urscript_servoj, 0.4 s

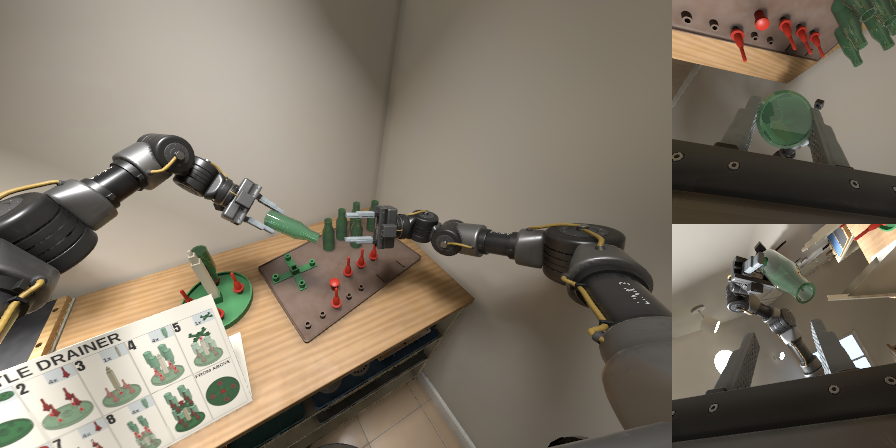R joints 72 44 -101 84 20 50 14, 584 -120 309, 1 100 9, -41 9 -91, 56. L joints 88 22 -79 59 -71 34 0, 641 79 312, -9 -75 -66, 74 -49 46, 49. Torso joints 856. Base. Head -9 40. Camera 134 -13 712, 75 -12 -65, -15 -99 0
servoj([1.2582, 0.7616, -1.7558, 1.4610, 0.3508, 0.8761, 0.2485]) # right
rq_move(124) # right
servoj([1.5418, 0.3879, -1.3717, 1.0348, -1.2354, 0.5970, 0.0007]) # left
rq_move(142) # left
set_torso([0.856])
set_base([0.000, 0.000, 0.0000])
set_head([-0.1523, 0.7023])

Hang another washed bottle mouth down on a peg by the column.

servoj([1.5072, 0.7584, -1.9405, 1.4644, 0.1495, 0.7436, 0.1089]) # right
servoj([1.7053, 0.4367, -1.5749, 1.2178, -1.2256, 0.4597, 0.0631]) # left
rq_move(165) # left
set_base([0.000, 0.000, 0.0001])
